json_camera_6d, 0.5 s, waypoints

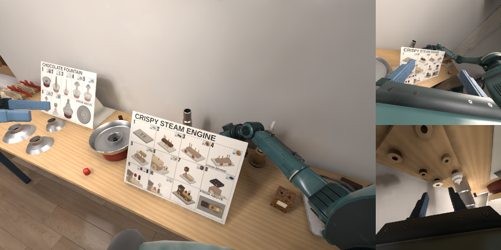R 139 55 801, -44 17 88, -78 40 -47, 49. L -326 -32 369, 91 0 41, 40 25 -88, 110. Base. Head -17 41. Camera 1432, 0 -75 -66
{"right": {"position": [0.139, 0.055, 0.801], "rotation": [0.435, 0.899, 0.044, -0.785, 0.403, -0.471], "gripper": 0.049}, "left": {"position": [-0.326, -0.032, 0.369], "rotation": [0.103, -0.967, -0.233, 0.399, 0.254, -0.881], "gripper": 0.110}, "base": [0.000, 0.000, 0.000], "head": [-0.299, 0.722]}

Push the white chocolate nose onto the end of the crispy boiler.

{"right": {"position": [0.110, 0.062, 0.858], "rotation": [0.435, 0.899, 0.052, -0.785, 0.407, -0.467], "gripper": 0.049}, "left": {"position": [-0.326, -0.032, 0.369], "rotation": [0.103, -0.967, -0.233, 0.399, 0.254, -0.881], "gripper": 0.110}, "base": [0.000, 0.000, 0.000], "head": [-0.298, 0.722]}
